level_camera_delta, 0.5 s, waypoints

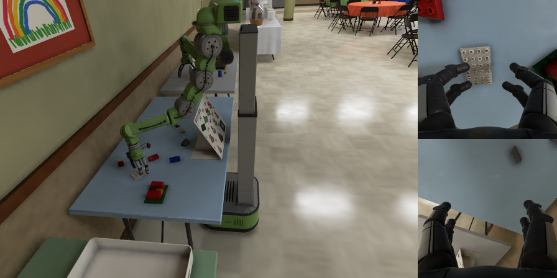R -205 637 1964, 0 100 0, -95 0 -31, 126, tips 18 -74 147, 18 74 147, -18 74 147, -18 -74 147. L -434 873 1075, 1 100 0, 62 -1 -79, 69, tips 18 47 146, 18 -38 140, -18 -37 138, -18 37 139. Base. Camera 1680, -3 54 84, 100 6 0

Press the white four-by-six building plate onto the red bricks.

R500500500m500500500r500500500 L484515516500490501484t500488493i500505496m500505497r500496496 B500500500
